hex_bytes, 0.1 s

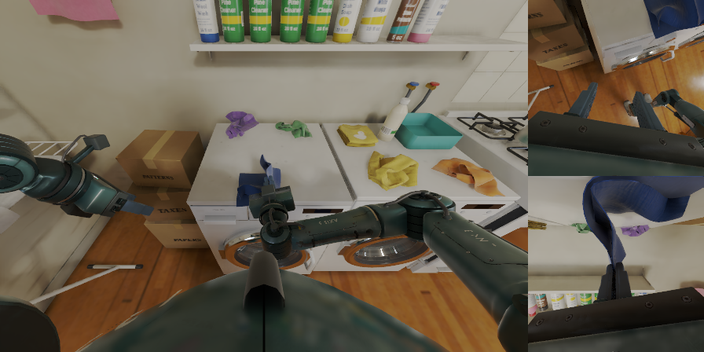R 16 390 370, -5 18 98, -97 24 -9, 3. L -295 336 244, 22 91 35, 86 -1 -51, 60. Base. Head 0 45. Camera 1357, 0 71 71, 100 0 0

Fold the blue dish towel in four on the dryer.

800800800800800800FF4800800800800800800756800800800800800
